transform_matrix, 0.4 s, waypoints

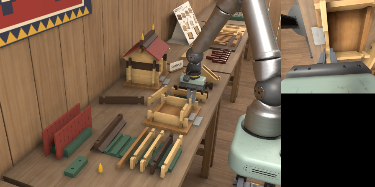R 369 -180 87, -1 0 -100, 100 -1 -1, 11. Base. Camera 78 1155 787, 34 -83 -45, -92 -38 1
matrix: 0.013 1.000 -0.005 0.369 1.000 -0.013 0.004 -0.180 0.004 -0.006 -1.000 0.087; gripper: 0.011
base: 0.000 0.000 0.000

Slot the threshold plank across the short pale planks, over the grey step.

matrix: 0.012 1.000 -0.004 0.369 1.000 -0.012 0.004 -0.180 0.004 -0.004 -1.000 0.072; gripper: 0.000
